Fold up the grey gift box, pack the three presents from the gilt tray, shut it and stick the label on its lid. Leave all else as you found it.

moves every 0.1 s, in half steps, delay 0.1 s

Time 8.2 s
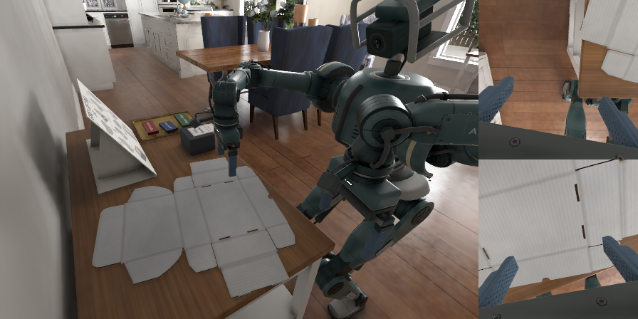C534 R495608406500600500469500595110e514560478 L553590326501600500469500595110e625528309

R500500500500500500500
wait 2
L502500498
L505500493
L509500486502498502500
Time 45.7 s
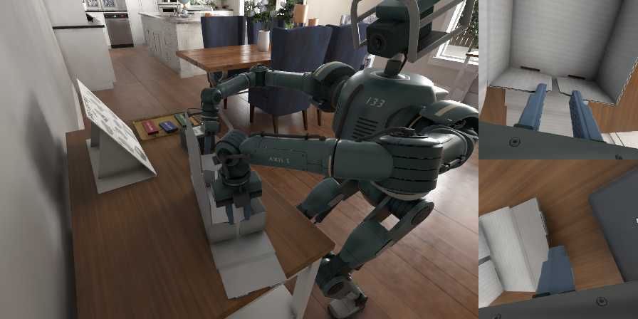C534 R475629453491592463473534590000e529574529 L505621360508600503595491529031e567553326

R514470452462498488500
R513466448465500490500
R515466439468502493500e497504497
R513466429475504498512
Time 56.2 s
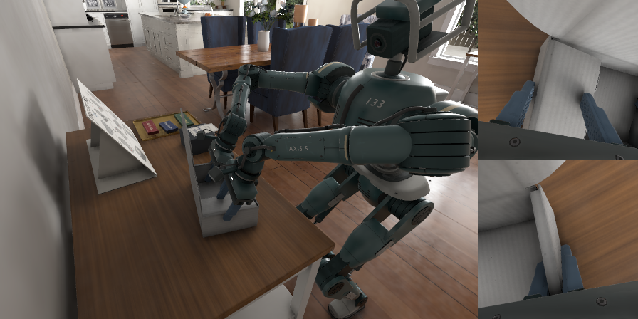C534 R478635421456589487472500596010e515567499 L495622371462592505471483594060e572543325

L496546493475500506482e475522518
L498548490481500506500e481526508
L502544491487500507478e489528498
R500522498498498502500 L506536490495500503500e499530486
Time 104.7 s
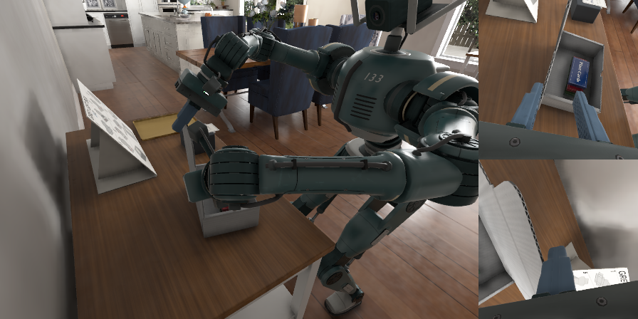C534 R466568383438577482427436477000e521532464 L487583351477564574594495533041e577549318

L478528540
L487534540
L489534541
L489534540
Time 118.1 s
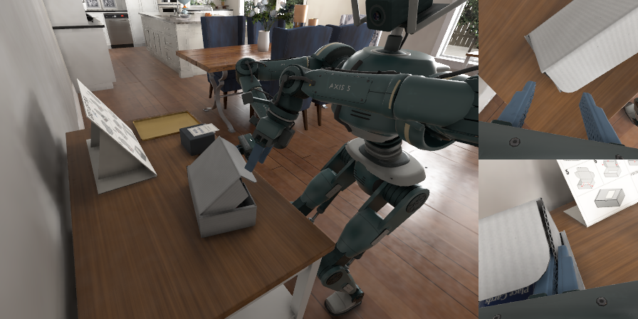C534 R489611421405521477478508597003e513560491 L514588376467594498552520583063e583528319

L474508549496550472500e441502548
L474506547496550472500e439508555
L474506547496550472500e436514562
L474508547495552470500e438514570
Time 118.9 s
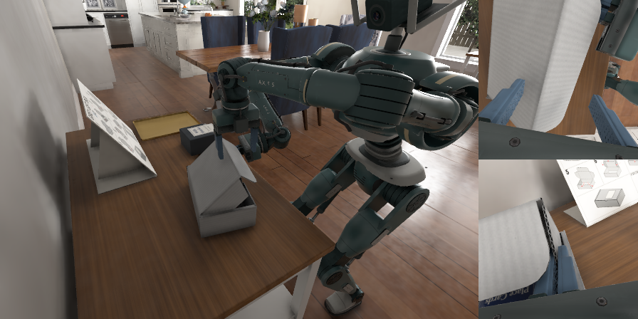C534 R489611421405521477478508597003e513560491 L504593394506600503595493531084e558533343

L497542503
L500528500
L502516500
hold
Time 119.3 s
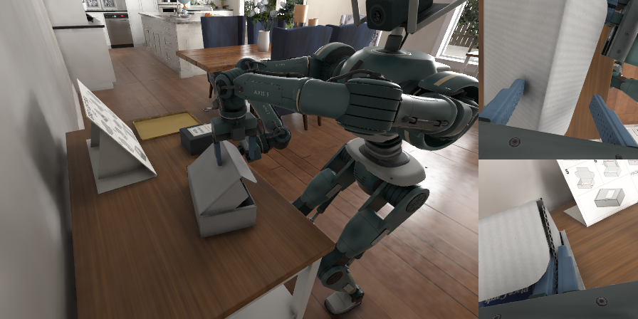C534 R489611421405521477478508597003e513560491 L503598395506600502595494529085e556536345

hold
L493506495
R498498500502500500512 L484506493501500496494
R498498502506496501500 L485506495
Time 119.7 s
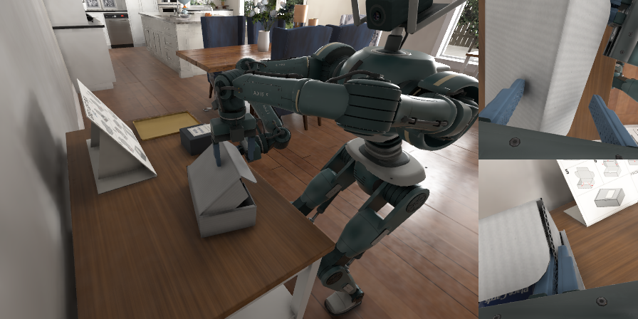C534 R489611421405521477478508597003e513560491 L502599395506600501596494529084e556537345

R499500504509492504500 L491504498500500500494
R499502504509492502500 L493504497
R503500503
R520496506e500494498
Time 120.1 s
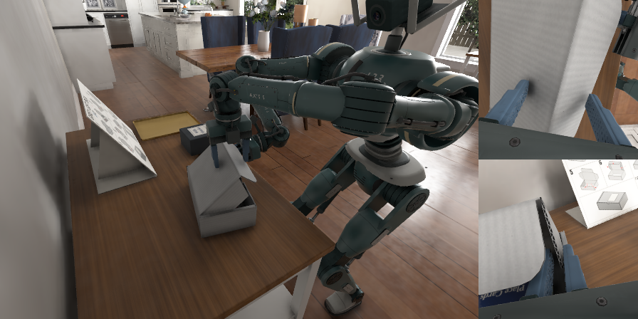C534 R488611422406521474474502596015e513559493 L500600394506600502595493529075e555538347

R537492510e501500494
R548490512e501506494
R544490515e500504498 L500502500500500502495
R523492521506500488500e499484523 L498506500496500511500
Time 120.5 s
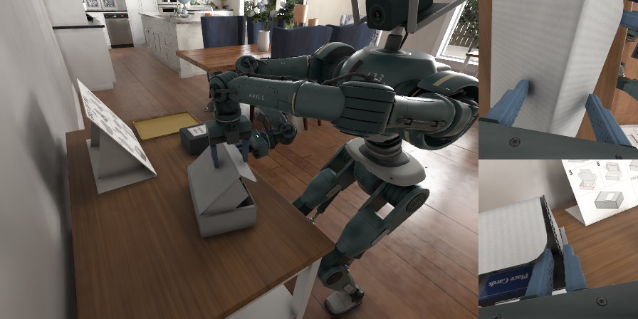C534 R496609424406521474474502596015e513558492 L500600394506600502595493529075e555538347

R500492529511498475500e503462551 L498510500493500522491e504496491
R489492533513498466500e507450568 L496512499490500529500e516480480
R490492535514496470514e511452567 L495514497491500531493e516478482
R489488540522494497500 L495512497491500533500e514482482
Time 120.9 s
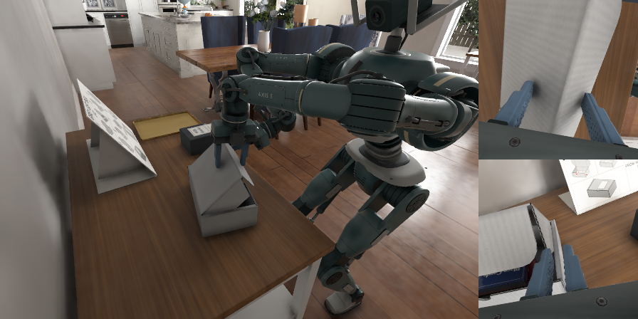C534 R497607430412539475472500596015e514552501 L499602394490599496595511529060e557536344

R486488546531490526500e507492529 L498516498491500533494e513486487
R482488549534488541500e507520531 L496516499490500535500
R485490553535488545500e509532539 L498518498490500535493
R485488553535490545500e513536546 L498518498490500535500
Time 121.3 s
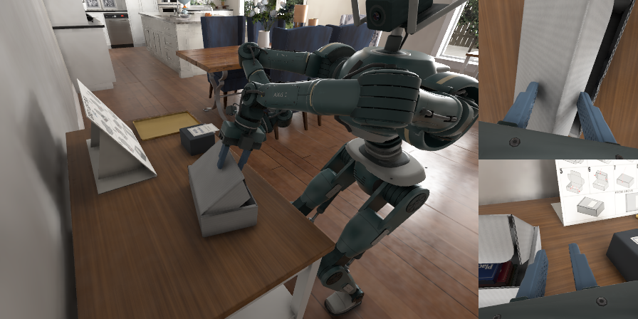C534 R494605439407528475468475591029e516550509 L498604393466593489589536527049e560532341

R485488551535488543500e519532555 L502520500489500533497
R484492557538488541500e529522571 L502524500489500533500e497500503
R486498563541486536500e540514585 L504526501489500531500e490510510
R485502571546484529500e556502600 L504526501492500527500
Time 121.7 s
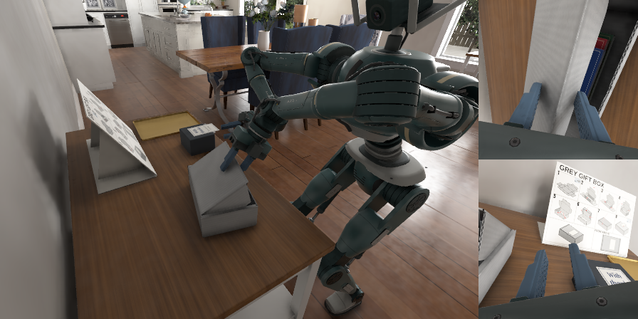C534 R491603451404506472473443577029e519555521 L499608393444581483577559523044e560531341

R485506577549484524500 L504526501493500522504
R488508581550484521500 L504524501495500513500
R488510583552484521500 L507522503499500504507
R487516589552484519500 L506514501505498485500
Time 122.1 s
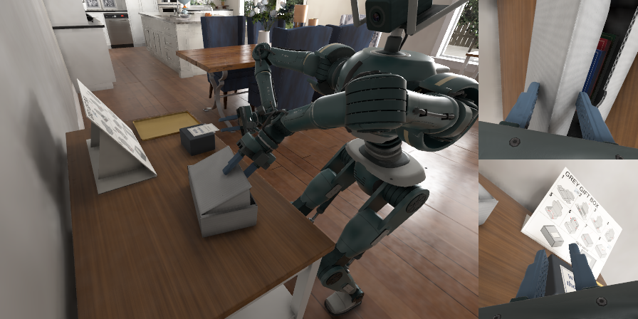C534 R488604467408502461478416549029e533555542 L500613394433572480569570520052e558535343

R486516591550484519500 L506504501508500465500
R487520595550484521500 L506496501513500456500
R489526595550484519500e607512545 L506494501513500458513
R493550576540488513500 L511498502511500467500
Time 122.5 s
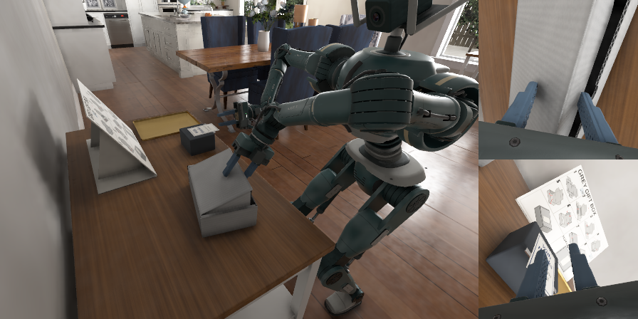C534 R486608486412504452489401513029e561559561 L502613394451586485582551525058e559534342

R495566548525492509500e485498495 L513502503507500476518
R496550519512496506500e472502492 L518512506
R497518505e487502497 L518518506501500496500
Re498500500 L515524505
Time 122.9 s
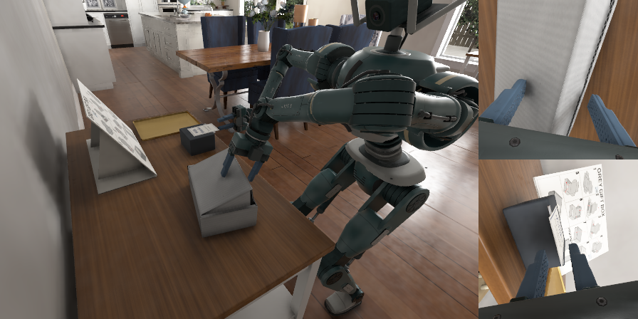C534 R485618495415507448495400496029e564559562 L504614395464593489589538526081e559534341

L511530502
L506534501
L504532501e493510506
L502528500
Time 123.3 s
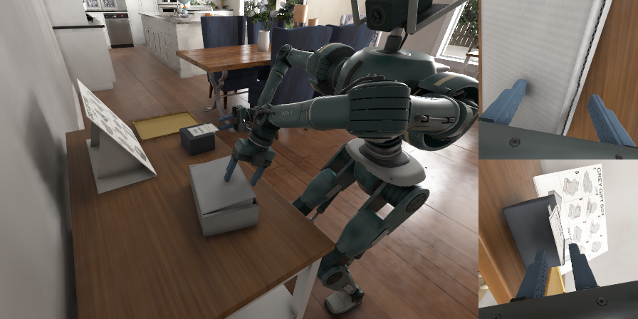C534 R485618495414506449495400497029e564559562 L506619396464593489589538526080e559537341

L500522500
L500518500
L500514500
L500510500
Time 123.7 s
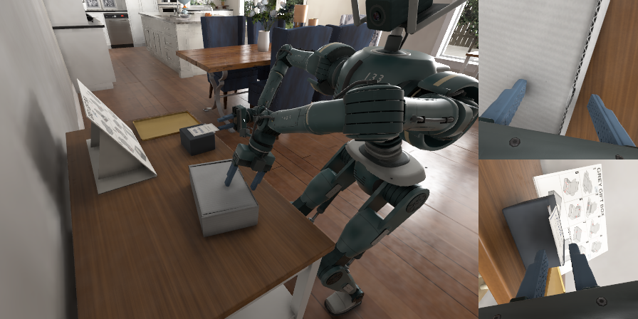C534 R485618495414506449495400497029e564559562 L506623396464593489589538526080e557538342

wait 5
R498500500
hold
hold
hold
R488502494 L500490500
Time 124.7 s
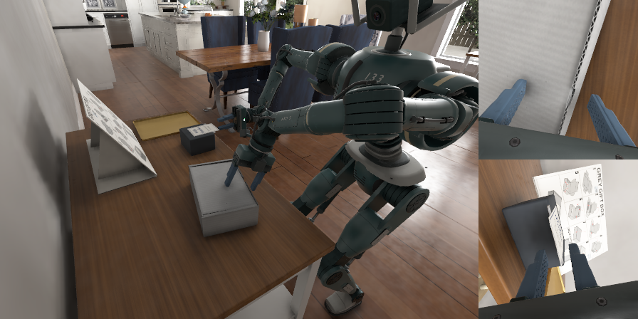C534 R485617495414506449495400497029e564559562 L506623396463592489588539526080e557539342

R479502488 L500472500
R474502483 L500452500503500495500
R476502485 L502444500502500491500
R476500485e476502487 L500440500502500489500
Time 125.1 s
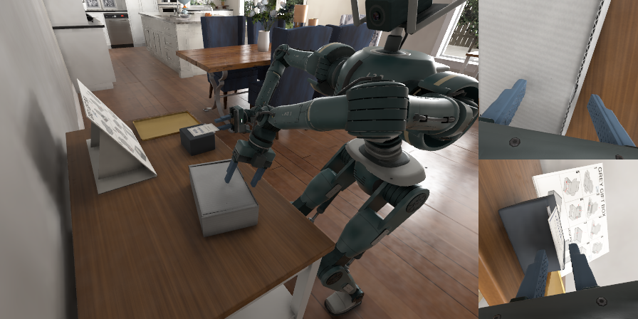C534 R481618493415506449495400497029e559558560 L507618396465593490589537527080e559536341

R476500485e484504491 L500444500502500491500
R486502491 L500464500
L500486500502500498500
hold
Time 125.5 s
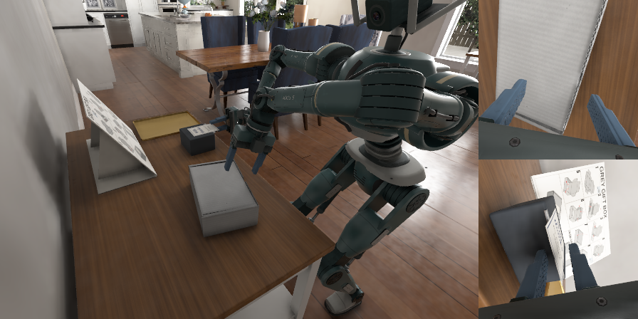C534 R477618490415507449494400497029e555559558 L507607396470595491591531527080e561531340

R500500500500500500472
hold
hold
hold
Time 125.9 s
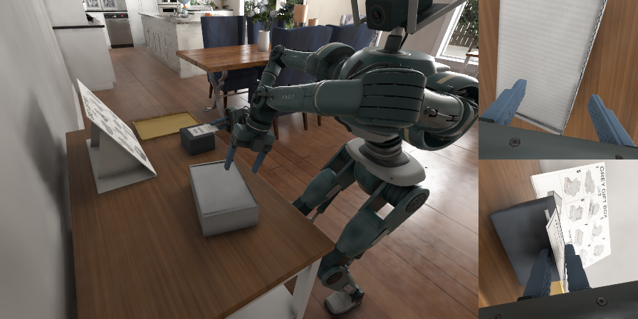C534 R477618490414507449494400496014e554559558 L507607396471595491591531527080e561532340

hold
hold
hold
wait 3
R502502500
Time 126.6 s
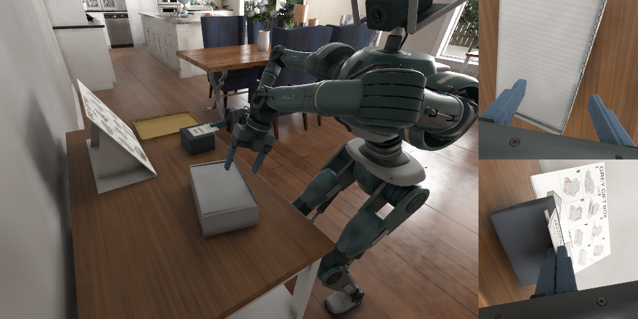C534 R477618490414506449495400497000e554559558 L507607396471595491591531527080e561532340

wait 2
R504496501 L502492456501500494460
R509484502 L503486413503500487460e540500444
R515452493500502498500 L503480388505498485460e551502435
R515426478500504498500 L504480390505500485460e550504441
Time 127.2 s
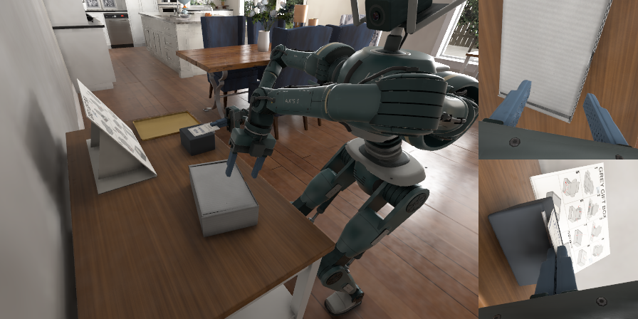C534 R478616490414507449494400496000e556559559 L507605385476597493593525528064e565532334

R512436446500506500500e513504505 L502480393505500485460e546508449
R509460414500508500500 L502482393504500483460e542508458
R511484397502510498500 L502484393504498483460e534510468
R509482395502512500500 L502484399505498485467e529506475
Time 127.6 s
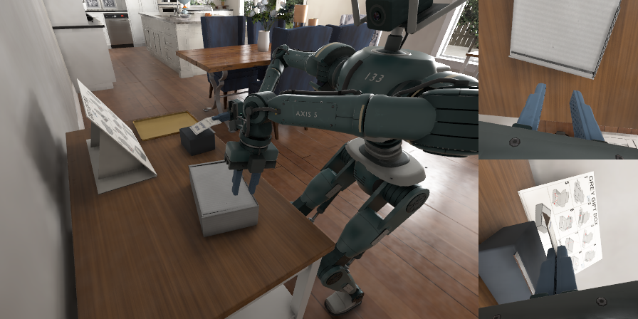C534 R480604477412507453493400497000e558559560 L508601362488599496595513528028e575533323

R511488395502512498500 L502488436502500491500e517504486
R511492395502510498500 L501494475
R511496395502510498500
R511496395502510498500
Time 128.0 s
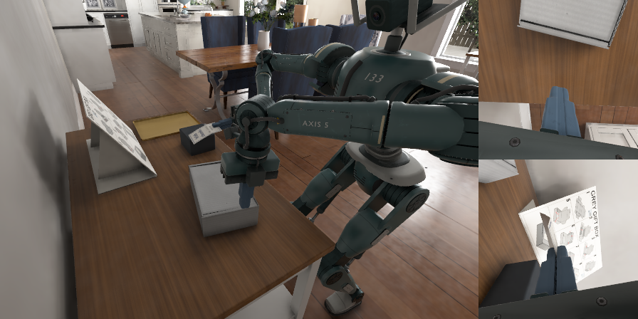C534 R482602455409509460492400496000e537562546 L508599351493600498595507529000e579534320

R515498394500508498500
R519502395500508500500e437532379
R525504396500508500500e449534376
R532506396500506500500e464536377
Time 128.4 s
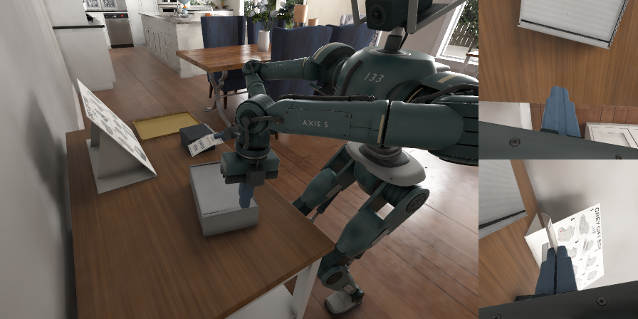C534 R486602433406510466491400497000e522568523 L508599351493600498595507529000e579534320

R537508399500504500500e477534380
R539508401500504500500e487532382
R541508400500504500500e500534381
R541508409500504500500e508532391
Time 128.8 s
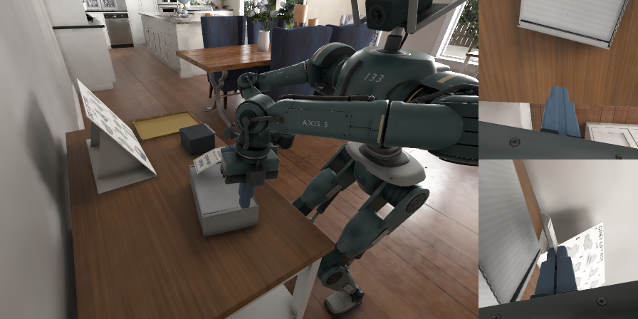C534 R493604412405510470490401497000e516575497 L508600351493600498595507529000e579534320

R526504443
R510502479
hold
R500502500
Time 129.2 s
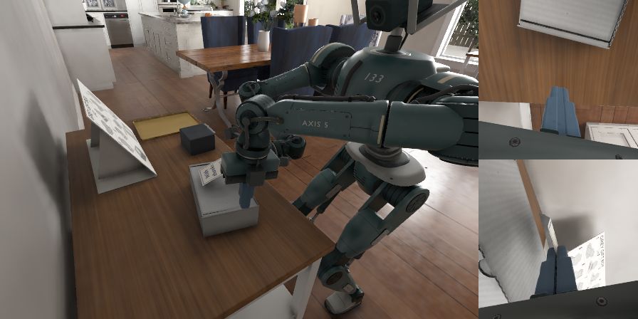C534 R497604402405510471491400497000e517580483 L508600351493600498595507529000e579534320

hold
hold
R500512502 L477502536502500498500
R501522504 L454506570
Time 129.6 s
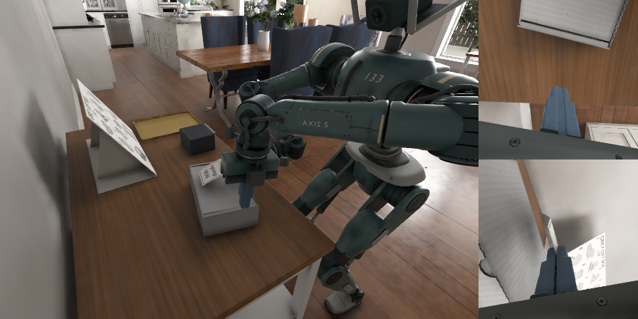C534 R497605402405510471491400497000e517580483 L508600352493600498595507529000e579534320

R499530504 L445508591
R499528504 L446508588500500498500e434502570
R500522502 L446506588e437504576
R502518502 L446506586e440508579
